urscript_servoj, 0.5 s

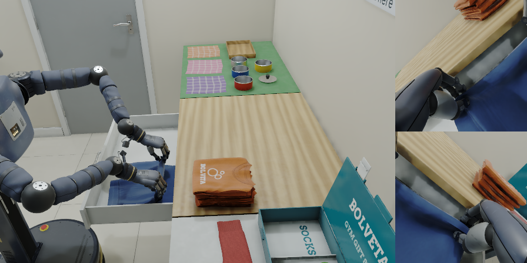R joints 72 32 -97 90 20 -54 82, 654 -106 94, 25 2 -97, 96 8 25, 4, tips 17 41 122, 21 60 125, 4 59 125, -13 55 123, -28 55 109. L joints 85 28 -116 88 -153 47 -87, 654 98 93, 21 -2 -98, -97 11 -21, 1, tips 20 -43 123, 25 -61 127, 4 -58 126, -13 -51 121, -27 -53 109. Torso joints 633. Base. Camera 847 -1135 1052, -1 83 -55, 100 -2 -5
servoj([1.2545, 0.5566, -1.6966, 1.5652, 0.3487, -0.9393, 1.4385]) # right
rq_move(245) # right
set_thumb([0.017, 0.041, 0.122]) # right
set_index([0.021, 0.060, 0.125]) # right
set_middle([0.004, 0.059, 0.125]) # right
set_ring([-0.013, 0.055, 0.123]) # right
set_little([-0.028, 0.055, 0.109]) # right
servoj([1.4905, 0.4803, -2.0265, 1.5401, -2.6710, 0.8211, -1.5187]) # left
rq_move(251) # left
set_thumb([0.020, -0.043, 0.123]) # left
set_index([0.025, -0.061, 0.127]) # left
set_middle([0.004, -0.058, 0.126]) # left
set_ring([-0.013, -0.051, 0.121]) # left
set_little([-0.027, -0.053, 0.109]) # left
set_torso([0.633])
set_base([0.000, 0.000, 0.0000])

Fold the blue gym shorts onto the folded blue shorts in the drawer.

servoj([1.2267, 0.5439, -1.6925, 1.5327, 0.2878, -0.9173, 1.4647]) # right
rq_move(255) # right
set_thumb([0.019, 0.068, 0.109]) # right
set_index([0.020, 0.041, 0.118]) # right
set_middle([0.004, 0.050, 0.121]) # right
set_ring([-0.013, 0.054, 0.122]) # right
servoj([1.4557, 0.4705, -2.0162, 1.5056, -2.7373, 0.8112, -1.4821]) # left
rq_move(255) # left
set_thumb([0.019, -0.070, 0.108]) # left
set_index([0.020, -0.039, 0.117]) # left
set_middle([0.004, -0.048, 0.121]) # left
set_ring([-0.013, -0.052, 0.121]) # left
set_base([0.000, 0.000, -0.0001])
